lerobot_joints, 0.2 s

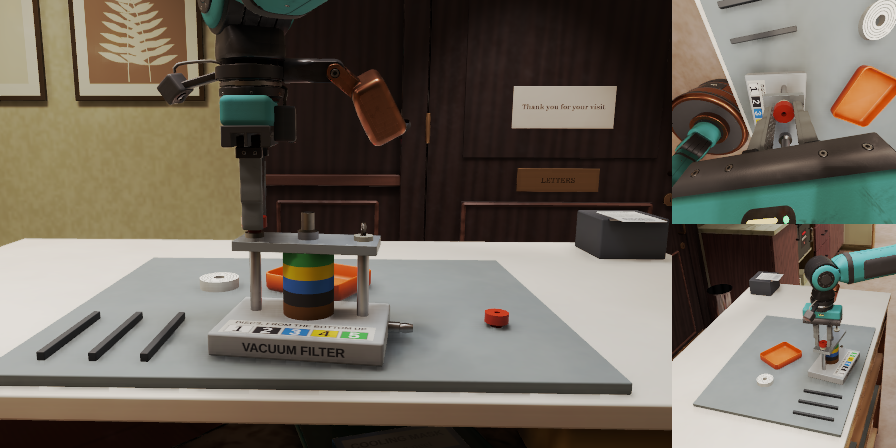R joints -1 10 83 0 87 117, 763 17 141, 0 0 -100, 90 -44 0, 26. Base. Camera 219 211 231, 87 -47 -17, -47 -88 0
{"j1.pos": -1.5, "j2.pos": 10.2, "j3.pos": 82.9, "j4.pos": -0.2, "j5.pos": 86.9, "j6.pos": 117.4, "grip.pos": 23, "forward.pos": 0.0, "left.pos": 0.0, "turn_left.pos": 0.0}

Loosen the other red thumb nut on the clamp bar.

{"j1.pos": -1.5, "j2.pos": 10.1, "j3.pos": 83.0, "j4.pos": -0.3, "j5.pos": 86.7, "j6.pos": 78.4, "grip.pos": 0, "forward.pos": 0.1, "left.pos": 0.1, "turn_left.pos": 0.0}
